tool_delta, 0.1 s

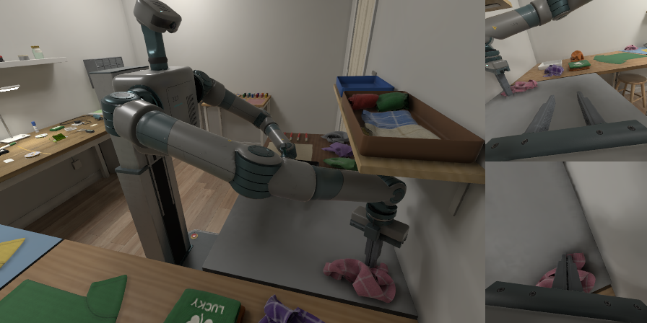R 348 603 470, 4 100 -5, 64 -6 -76, 1. L 121 538 751, -27 26 -93, -96 1 28, 55. Camera 1377, -2 46 89, 100 5 0

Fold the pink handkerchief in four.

R499502503499500500501 L500500500
